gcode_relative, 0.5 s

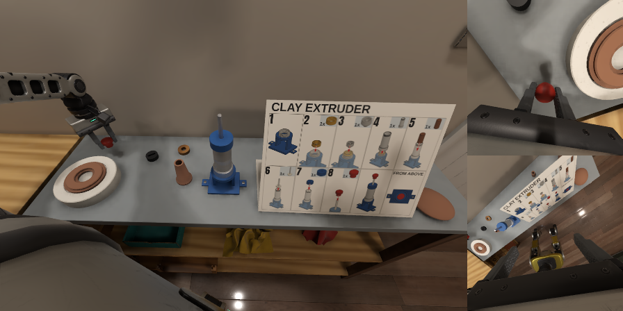R 395 -82 538, 0 0 -100, 0 -100 0, 110. L 356 626 44, 0 0 -100, -96 28 0, 34. Base. Head 24 49. Camera 111 33 504, 60 27 -75, 41 -91 0

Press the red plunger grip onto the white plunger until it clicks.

T2 G91 G1 X36.8 Y-118.7 Z35.3 A0.0 B0.0 C0.0 S24.3
